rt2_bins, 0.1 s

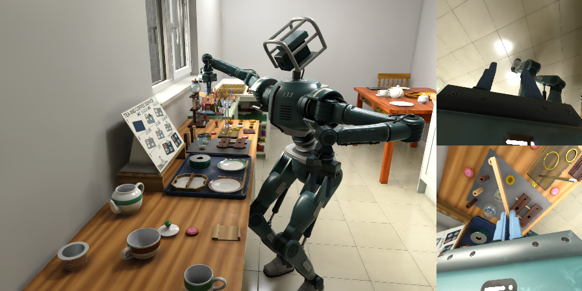R 197 -619 1066, -1 0 -100, -97 -23 1, 5. L 239 421 871, 0 0 -100, 33 -94 0, 49. Base. Camera 1029 1198 1411, -42 -85 -33, -89 45 -2

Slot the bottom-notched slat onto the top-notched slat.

0 128 128 128 128 128 128 255 128 128 128 128 128 128 141 127 130 134
